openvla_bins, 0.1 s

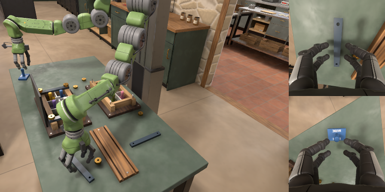R -756 -193 1274, -9 83 55, -14 -56 82, 36, tips 19 -26 147, 18 26 147, -18 26 147, -18 -26 147. L -250 252 776, -9 83 55, 68 -35 65, 42, tips 19 29 146, 18 -29 146, -18 -29 146, -18 29 147. Base. Camera 697, 9 -83 -55

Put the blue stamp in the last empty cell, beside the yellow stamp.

128 132 131 129 128 127 45 128 128 128 128 128 128 128 128 128 128 128 128 128 130 130 129 128 127 59 128 129 128 128 128 128 128 128 128 128 129 128 128 128 128
